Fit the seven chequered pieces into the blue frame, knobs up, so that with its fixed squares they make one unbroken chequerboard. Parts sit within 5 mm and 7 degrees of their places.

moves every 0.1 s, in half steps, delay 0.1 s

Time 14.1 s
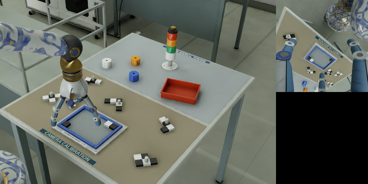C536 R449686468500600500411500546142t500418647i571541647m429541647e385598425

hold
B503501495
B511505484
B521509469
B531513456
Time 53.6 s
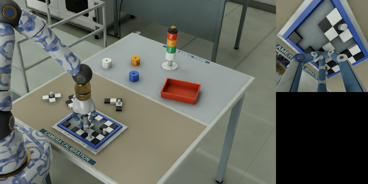C536 R446736510495600502596505473007t500487646i510505646m491506646e396613499

Rt501509495i490493494m510494494
Rt500501500i499499500m501499500
Rt500499500i501500500m499500500
Rt500499500i501501500m499501500
Rt500498499i502501499m499501499
Rt500498499m498501499
Rt500496500i504502500m496502500
Rt500497500
Rt500499501i503502501m496502501
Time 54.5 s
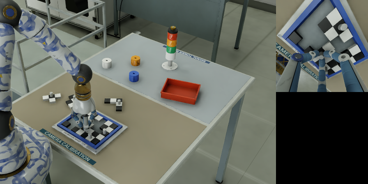C536 R446736510496600502596505473015t500482646i513507646m488507646e396613499

Ri502502500
R500494500t500498500i504503500m496502500
R500484500t500497500
R505472507500498500500
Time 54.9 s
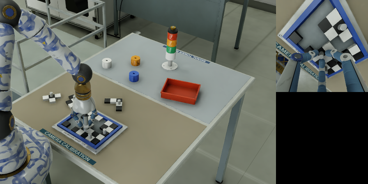C536 R446736510496600502596505473024t500480647i517510646m483510646e395613499

R517456523501496498500
R536454547499492497500
R555472574498490499500
R569492595499488497500e526550565
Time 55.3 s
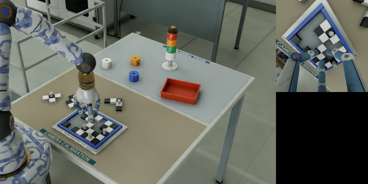C536 R451727517497600502597504477028t500478647i519511646m481511646e393612498

R577500604499484497500e535562569
R576502606499484497500
R577502604500486496500
R568508592500486496500
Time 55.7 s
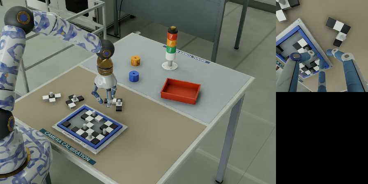C536 R466726537498600500599502486028t500478647i519511646m481511646e401625512

R552520572501488498500
R534524546503494499500
R516522520504498497500
R504516505
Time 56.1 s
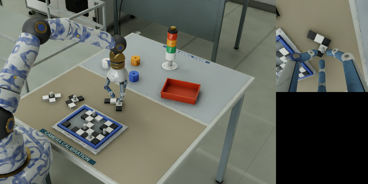C536 R478730553499600499600501493028t500478647i519511646m481511646e411637519

R500508500
hold
R500500500
hold
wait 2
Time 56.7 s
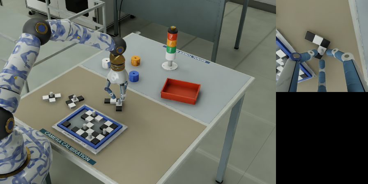C536 R478732554500600500600500494028t500478647i519511646m481511646e412638519

R500500500
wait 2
R501506498
R501512498t500503500i498499500m502499500
R501518498t500505500i496498500m504498500
R499520497t500505500e500514509
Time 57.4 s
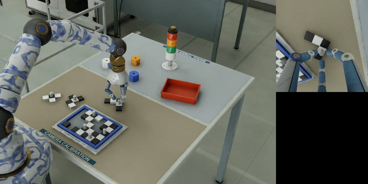C536 R478733554500600500600500494027t500478647i519511646m482511646e412639519

R498518499t500505500i496498500m504498500
R500512500500498500500t500505500i496498500m504498500
Rt500505500i496498500m504498500
Rt500505500i496498500m504498500
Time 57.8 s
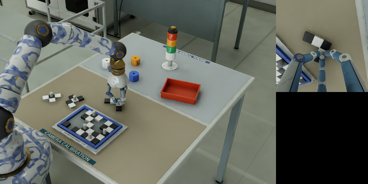C536 R478737553500600500600500494015t500486647i514508646m487508646e412641521

R500500500t500500499i496497500m504498500
Rt500501499i499499499m501499499
Rt500510495i489493493m511493493
Rt500519490i479488485m521488485
Rt500524486i473485479m527484479
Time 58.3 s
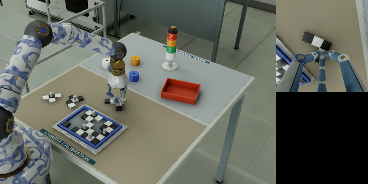C536 R478737553500600500600500494009t500488646i511506646m489506646e412641521

Rt500522487i474485480
hold
hold
R500490500
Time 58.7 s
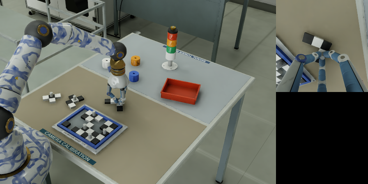C536 R478737553500600500600500494007t500490646i511507645m490506646e412641521

R500476500
R496456498500496500500
R490442497500486500500
R482446492499468502500
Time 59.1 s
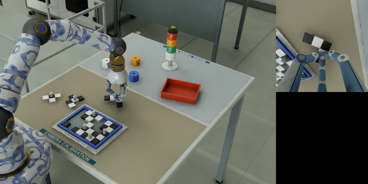C536 R478730553500600500600500497007t500490646i511506645m490506646e411638519

R471462486499448502500
R462482482499434502500
R455494478498424499500
R453498477497420501500e479462472
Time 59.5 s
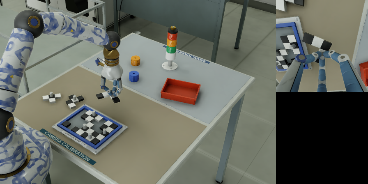C536 R471724550500600500593500538007t500490646i511506645m490506645e408629514

R453498477499418502500e482464470
R455500478499420502500
R454500475499420502500
R453500477499420502500
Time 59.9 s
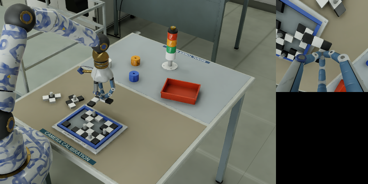C536 R461724545500600501554499584007t500490646i511506645m490506645e404621507

R453498477497420501500
R453498477497420501500
R455500478499420502500
R455500478499420502500e491476467
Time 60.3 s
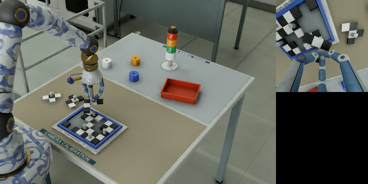C536 R451724540500600500495500600007t500490646i511506645m490506645e402613498

R455500478499422502500
R454504479499424502500
R462510482500434500500
R474524486500452500500
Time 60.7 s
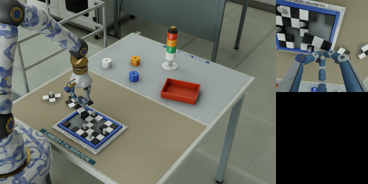C536 R441725535500600501441499581007t500490646i511506645m490506645e401608491

R482536490499470502500
R493534496499488502500
R498522499
R501510498500500500500
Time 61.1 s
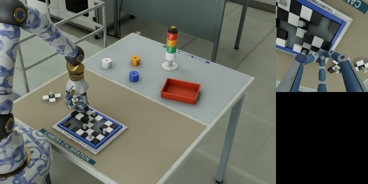C536 R438731533499600500426499568007t500490646i511506645m490506645e402609491

hold
hold
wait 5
R497502501498502499500t500520487i473486480m526485480
hold
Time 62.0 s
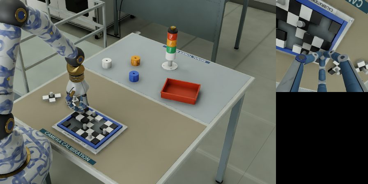C536 R438732533499600501426499568007t500490646i511506645m490506645e403610492

R500504500500502500500
R501506498
R500506500
R500508500
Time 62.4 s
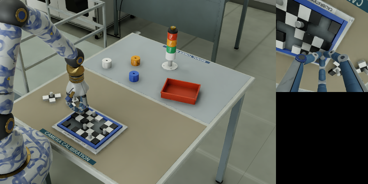C536 R438733533500600500427500569007t500490645i511507645m490507646e403610493

R502510501
R502510501500498500500
R502506501
R500504500
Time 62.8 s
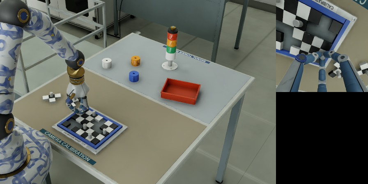C536 R438735534499600500427500568007t500490645i510507645m490507646e404611494

R500502500
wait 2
Rt500511494i484491490m516491490
Rt500501499i498499499m502499499
Rt500499500i501500500m499500500
Rt500499500i501501500m499501500
Rt500499500i501501500m499501500
Rt500498500i502501500m498501500
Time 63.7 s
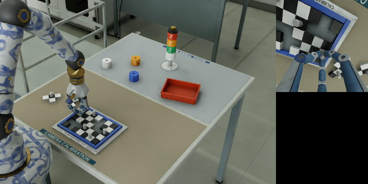C536 R438736534500600500427500568011t500488646i512507646m488507646e404611495

Rt500494500i504502500m496502500
Rt500494500i505502500m495502500
Ri503501500m497501500
Ri501500501
R500496500t500496501i502501501m498501501
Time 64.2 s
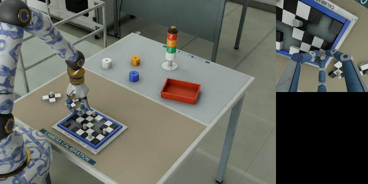C536 R438736534500600500427500568021t500482646i516510646m484510646e404611495

R500486500
R494472506500502500500
R482458515500504500500t500499500
R462458532500508500500
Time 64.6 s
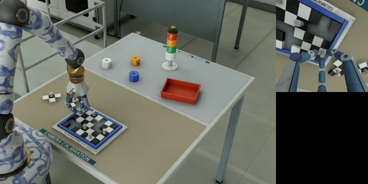C536 R438733534500600500427500569027t500478647i518511647m482510647e403610493

R439474553500512500500e457500508
R420490570500516500500
R410498581500518500500
R408500580500520500500
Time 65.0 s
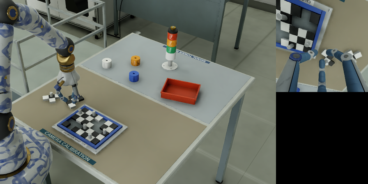C536 R425727545500600500434500575027t500478647i519511647m482511647e394610494

R408500580500520500500
R419506568502516501500
R441518550503512499500
R465524531502508501500
